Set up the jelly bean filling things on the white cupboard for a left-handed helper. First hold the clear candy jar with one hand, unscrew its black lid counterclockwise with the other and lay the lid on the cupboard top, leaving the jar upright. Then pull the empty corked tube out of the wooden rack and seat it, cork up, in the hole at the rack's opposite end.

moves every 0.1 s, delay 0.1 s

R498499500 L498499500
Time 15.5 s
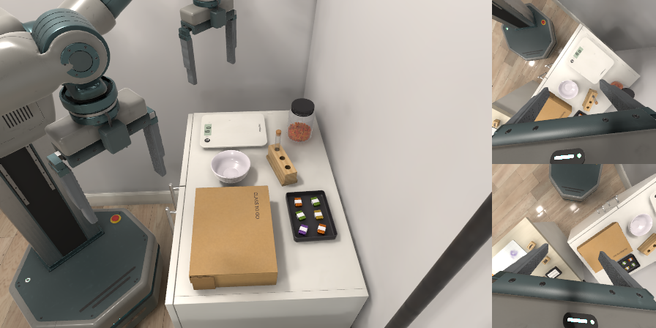C545 R449614346500600500568500573128e375561306 L479618453500600500568500574128e452554534

L501500501500499500500
L506502502500497500496
L516507505500492500500
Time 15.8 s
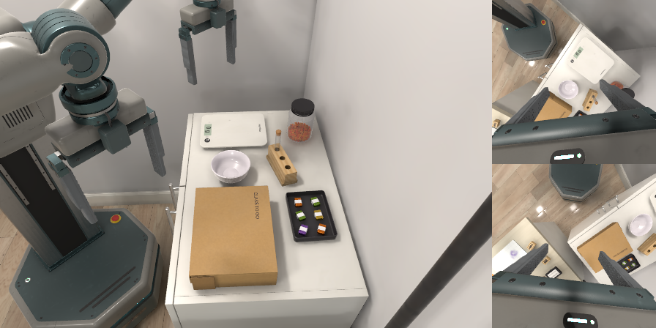C545 R449614346500600500568500573128e375561306 L479618453500600500567500574127e452554534

L527512508500488500496
L537516512500483500500
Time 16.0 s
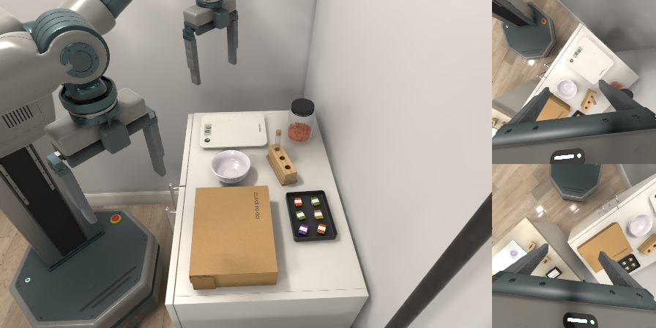C545 R449614346500600500568500573128e375561306 L482620454500600500563500577120e453555533

L545519514500479499496
L550521516500477499500
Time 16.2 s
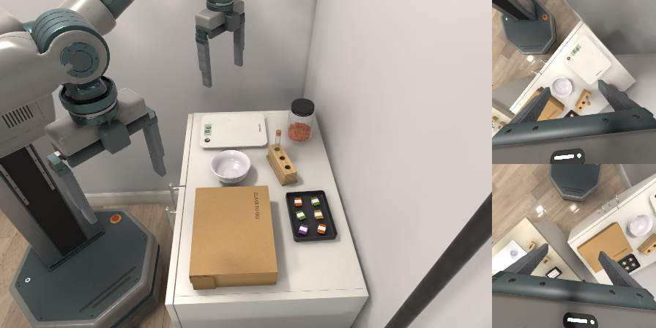C545 R449614346500600500568500573128e375561306 L489623456499600500555501584116e455557533

L552523516500477499496
L552523516501476499500
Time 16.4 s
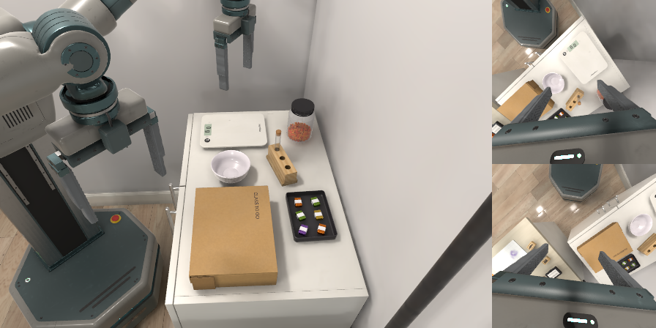C545 R449614346500600500568500573128e375561306 L499627458499600499542501591112e457558532

L552523516501476499496
L553522516501476498500
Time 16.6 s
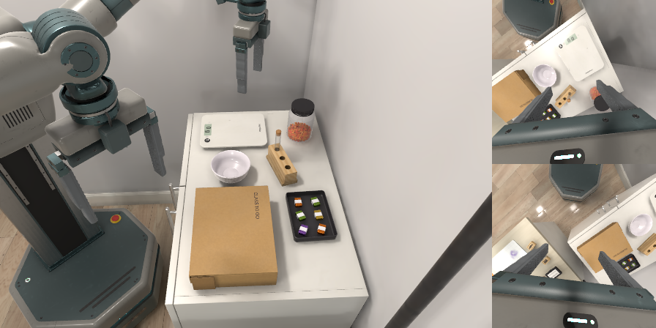C545 R449614346500600500568500573128e375561306 L506630461499600500532501595112e458559531

L553522516500476498496
L553522516500476498500
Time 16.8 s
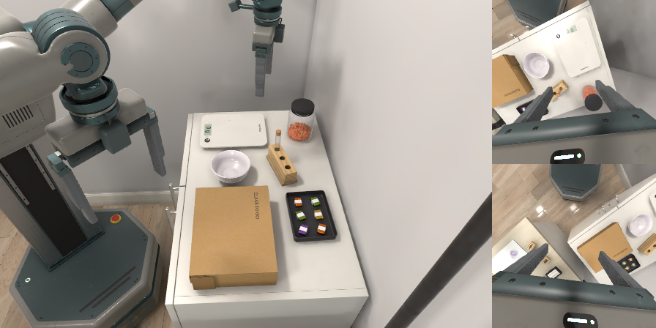C545 R449614346500600500568500573128e375561306 L518635464499600500514500599104e462559527

L553522515500477499497
L550521514500478499500
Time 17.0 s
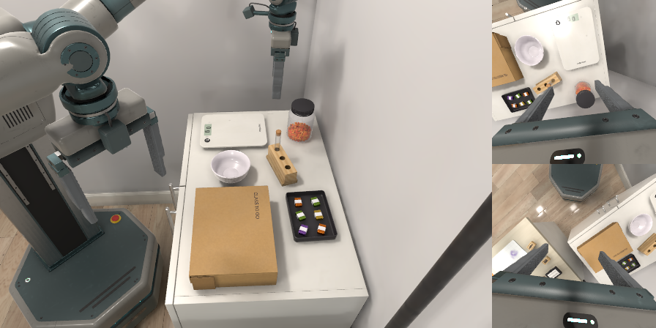C545 R449614346500600500568500573128e375561306 L525639466499600500503500600104e464560525

L545519513500480498500
L536515510500484498500
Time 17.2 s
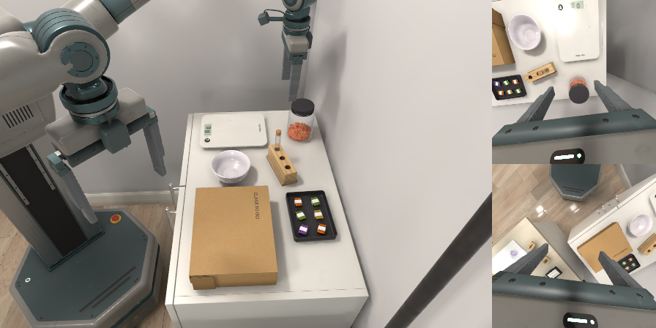C545 R449614346500600500568500573128e375561306 L536644470498600500486500599101e469561518

L525509507500488498500
L514504504
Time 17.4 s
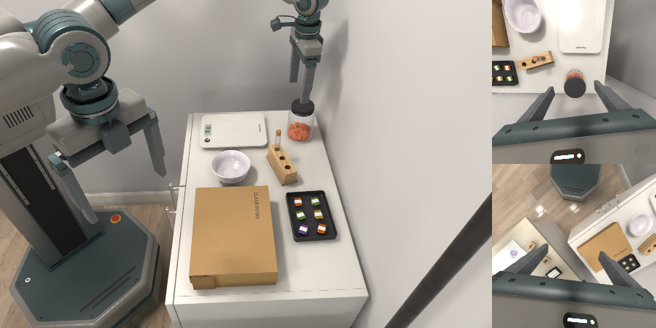C545 R449614346500600500568500573128e375561306 L543647472499600500477500597101e471562514

hold
L501499500500499499500
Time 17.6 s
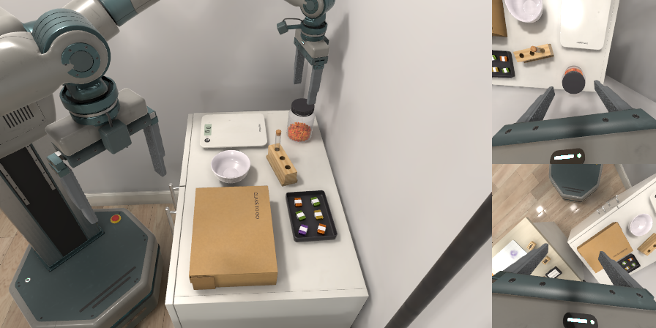C545 R449614346500600500568500573128e375561306 L545648472499600500473500596101e472562514

hold
hold
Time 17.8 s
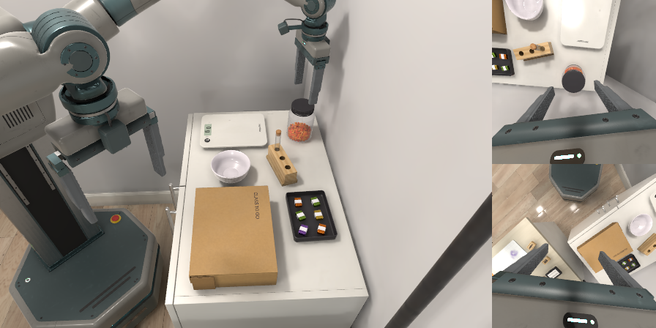C545 R449614346500600500568500573128e375561306 L545648472500600500472500596101e472562513

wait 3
L496497500
hold
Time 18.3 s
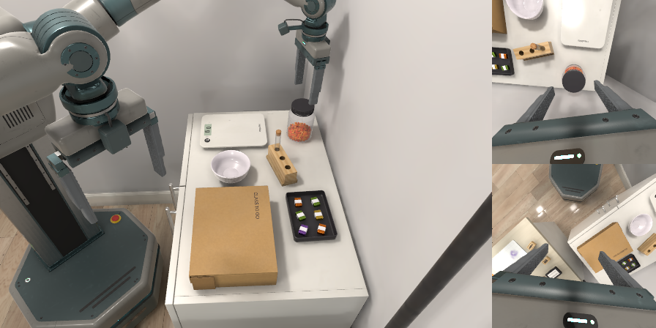C545 R449614346500600500568500573128e375561306 L545648472500600500472500596101e472562513

hold
L498498501
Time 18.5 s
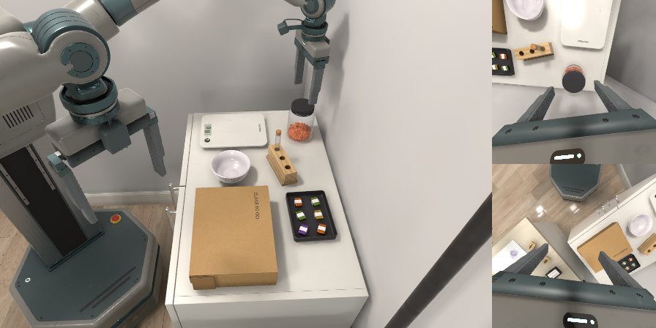C545 R449614346500600500568500573128e375561306 L545647472500600500472500596101e472562514

hold
hold
L499504500500500500497
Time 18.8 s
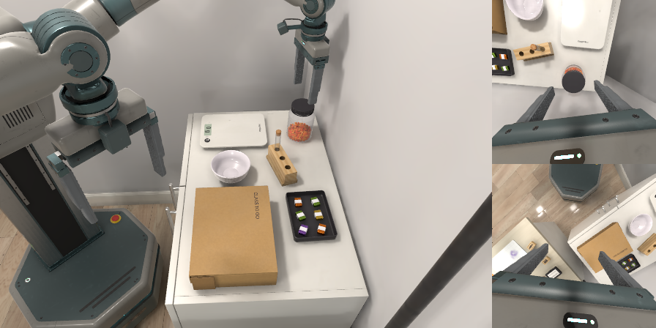C545 R449614346500600500568500573128e375561306 L545647472500600500472500596101e472562514

L499510499
L500521498500500500494
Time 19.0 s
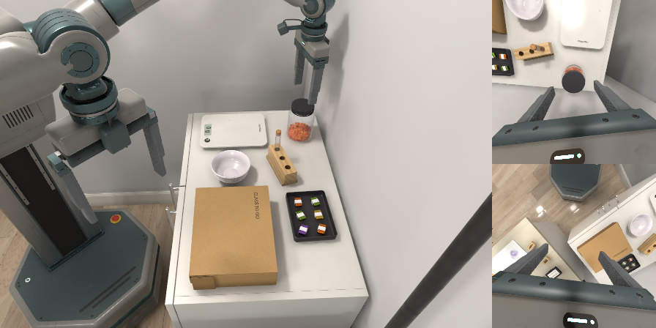C545 R449614346500600500568500573128e375561306 L545649472500600500472500596098e472562513

L500528498500500500494
L500530498
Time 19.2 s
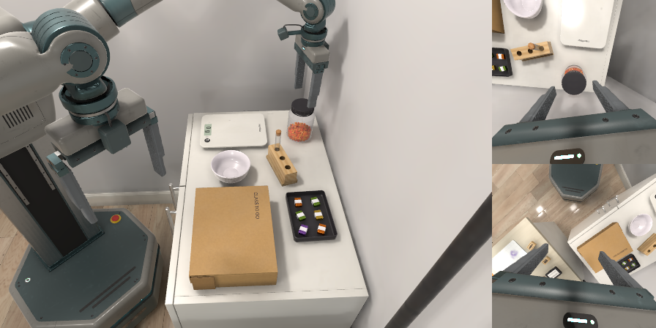C545 R449614346500600500568500573128e375561306 L545654472500600500472500596092e473564513

L499526499
L499519499
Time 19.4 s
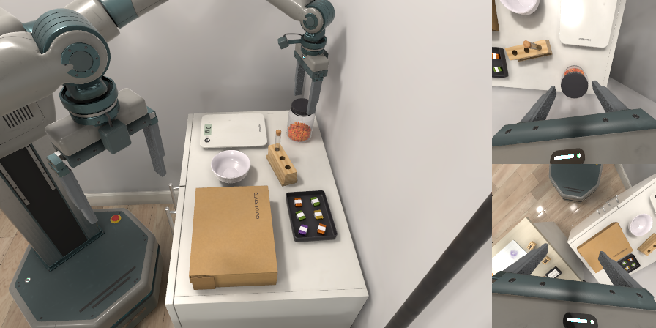C545 R449614346500600500568500573128e375561306 L546659472499600500472500596092e475566512

L498511500
L499505500
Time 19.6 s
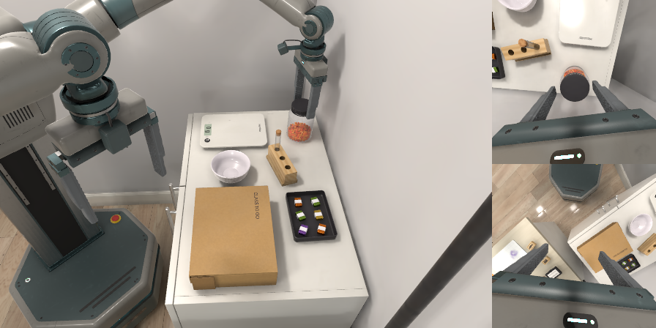C545 R449614346500600500568500573128e375561306 L546662471499600500472500596092e475567512

L498501500
hold
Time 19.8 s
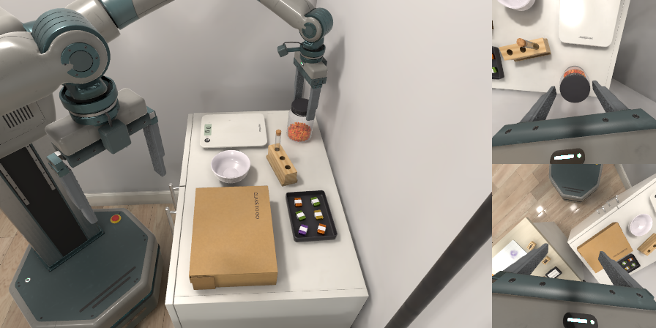C545 R449614346500600500568500573128e375561306 L546663471500600500472500596092e475568512

L498498500500500499460
L498498500500500499460
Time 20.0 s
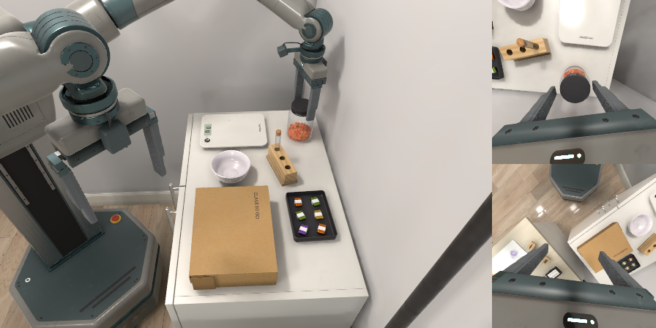C545 R449614346500600500568500573128e375561306 L546663471500600500472500596080e475568512

L498498500500500500460
L499498500500500500490
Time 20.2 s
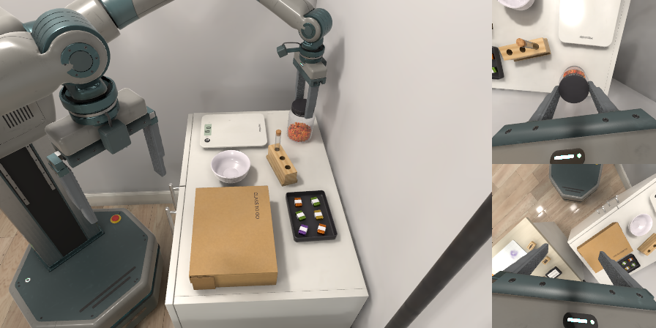C545 R449614346500600500568500573128e375561306 L546663471500600500472500596070e475568512

L499498500500500500490
L498498500500500500490
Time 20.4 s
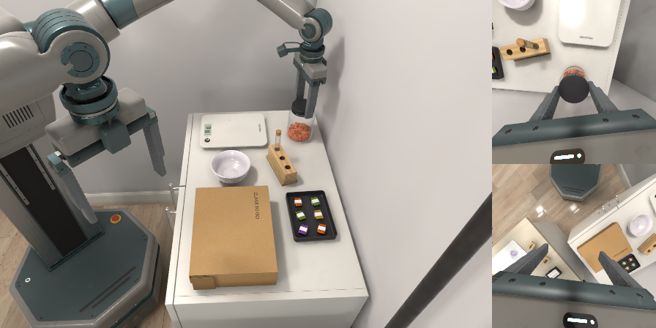C545 R449614346500600500568500573128e375561306 L546663471500600500472500596070e475568512

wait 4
R499501504502502500500 L498495500
R501504510505505500500 L498490500500502500500
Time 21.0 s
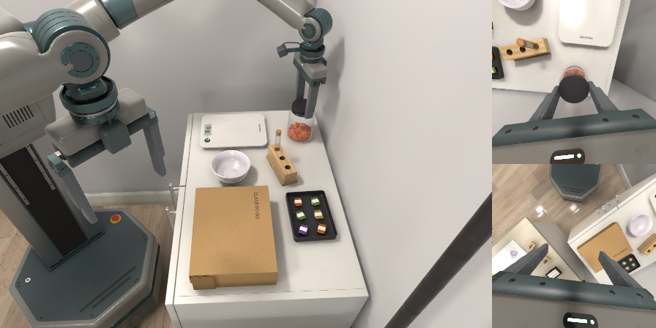C545 R449614346500600500568500573128e375561306 L546663471500600500472500596070e475568512

R504508520509509500500 L498482500500508500500
R506512529513513500500 L496477500500517499500
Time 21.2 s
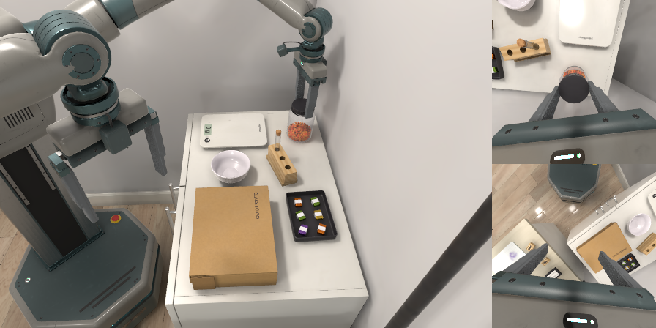C545 R450615348500600503570498571128e376562306 L546661471500600500474500597070e475567512

R508516539517517501500 L494473500500530499500
R510519545521520501500 L492472500500543500500
